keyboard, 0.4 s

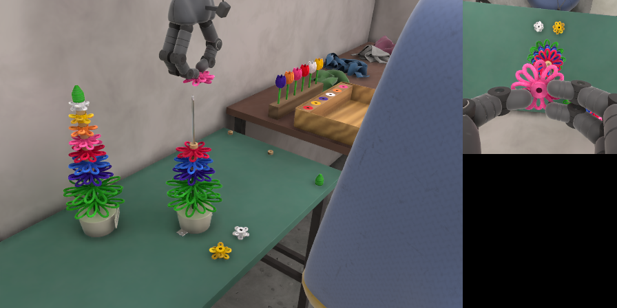R -71 281 851, 1 100 0, -60 1 -80, 16, tips 0 -21 159, 15 18 160, -15 18 160. Camera 674, 1 49 87, 100 -3 0

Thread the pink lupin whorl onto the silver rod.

> a7 f1 s13 x15
